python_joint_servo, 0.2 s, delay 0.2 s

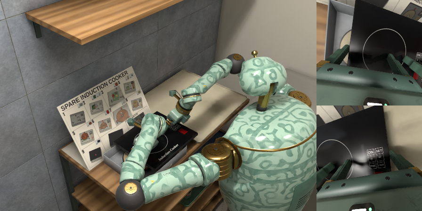R joints 117 -1 -96 100 -126 89 68, 464 116 85, 35 19 -92, 18 -97 -13, 110. L joints 92 80 -69 140 -132 98 37, 437 296 87, 41 -8 -91, 10 -99 13, 110. Torso joints 222. Base. Camera -353 907 1079, 60 -52 -61, -65 -76 1
right.servo_j([2.050, -0.010, -1.676, 1.742, -2.196, 1.551, 1.189])
right.gripper.move(0.110)
left.servo_j([1.607, 1.403, -1.198, 2.445, -2.297, 1.707, 0.650])
left.gripper.move(0.110)
torso.move(0.222)
base.move(0.000, 0.000, 0.000)

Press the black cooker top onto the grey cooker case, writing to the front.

right.servo_j([2.035, -0.182, -1.657, 1.575, -2.196, 1.532, 1.188])
right.gripper.move(0.108)
left.servo_j([1.558, 1.589, -1.180, 2.408, -2.146, 1.533, 0.511])
